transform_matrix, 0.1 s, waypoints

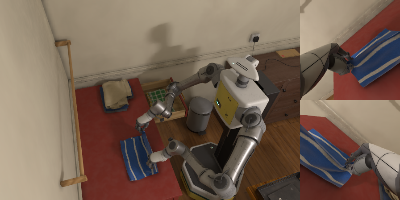R 642 -141 914, 14 2 -99, 99 10 14, 0, tips 19 51 131, 27 59 136, 4 55 135, -11 51 132. L 641 130 914, 14 -1 -99, -98 11 -14, 0, tips 19 -53 131, 29 -59 136, 5 -56 134, -11 -53 132. Base. Camera 876 829 2328, -20 -65 -74, -96 29 0
right matrix: -0.099 0.985 0.138 0.642 0.995 0.098 0.015 -0.141 0.002 0.139 -0.990 0.914; gripper: 0.000; thumb: 0.019 0.051 0.131; index: 0.027 0.059 0.136; middle: 0.004 0.055 0.135; ring: -0.011 0.051 0.132
left matrix: -0.106 -0.985 0.138 0.641 -0.994 0.106 -0.010 0.130 -0.005 -0.138 -0.990 0.914; gripper: 0.000; thumb: 0.019 -0.053 0.131; index: 0.029 -0.059 0.136; middle: 0.005 -0.056 0.134; ring: -0.011 -0.053 0.132
base: 0.000 0.000 0.000

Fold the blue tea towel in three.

right matrix: -0.090 0.995 0.052 0.663 0.996 0.090 0.009 -0.142 0.005 0.052 -0.999 0.907; thumb: 0.022 0.080 0.115; index: 0.020 0.035 0.125; middle: 0.005 0.045 0.129; ring: -0.011 0.052 0.132
left matrix: -0.098 -0.994 0.048 0.662 -0.995 0.097 -0.006 0.130 0.002 -0.048 -0.999 0.906; thumb: 0.022 -0.079 0.116; index: 0.021 -0.038 0.125; middle: 0.005 -0.048 0.130
